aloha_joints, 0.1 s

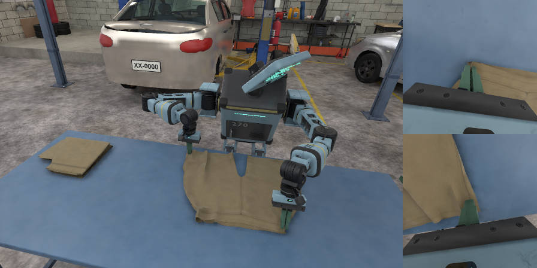R joints 128 74 -89 139 -86 92 66, 357 -298 835, -1 1 -100, -1 -100 -1, 0. L joints 126 16 -91 53 78 -72 38, 754 156 843, 38 -1 -92, -1 -100 0, 3. Torso joints 288. Base. Camera 1408 -44 1588, -85 -15 -51, -19 98 2
[2.203, 0.288, -1.588, 0.929, 1.365, -1.265, 0.665, 0.03, 2.236, 1.300, -1.560, 2.430, -1.496, 1.601, 1.145, 0.00, 0.288, 0.000, 0.000, 0.000]

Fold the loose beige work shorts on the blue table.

[2.203, 0.286, -1.589, 0.925, 1.365, -1.265, 0.664, 0.00, 2.227, 1.336, -1.559, 2.418, -1.504, 1.603, 1.097, 0.00, 0.288, 0.000, 0.000, 0.000]
